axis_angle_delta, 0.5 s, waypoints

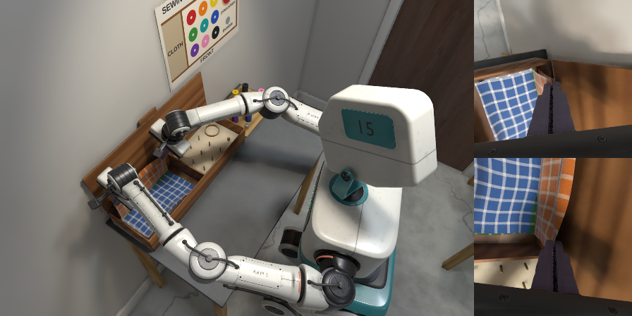R 676 -47 137, 41 -10 -91, 88 -21 42, 2. L 728 165 136, 41 -10 -91, 88 -21 43, 2. Base. Camera 200 529 1107, 19 -55 -81, -94 -34 1

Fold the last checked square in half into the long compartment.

right position: -1.0 0.2 -0.6; rotation: 0.42 0.62 -0.67 0.7; gripper: 0.5
left position: -0.9 0.2 -0.6; rotation: 0.58 0.81 0.00 0.5; gripper: 0.5
base: 0.0 0.0 0.0
